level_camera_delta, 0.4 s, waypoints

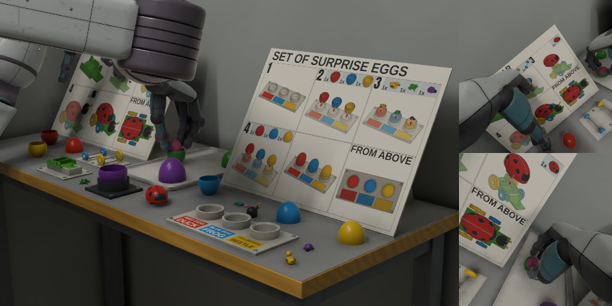R -125 406 1637, 0 100 1, 73 0 68, 30, tips 22 32 154, 34 82 155, 9 83 155. L -334 282 1824, 0 100 0, -84 0 -54, 119, tips 21 13 152, 30 -130 154, 6 -130 154. Camera 464, 0 26 97, 100 1 0

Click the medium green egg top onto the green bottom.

R540480490500500500516t500492499i500508500m500508500 L500500500
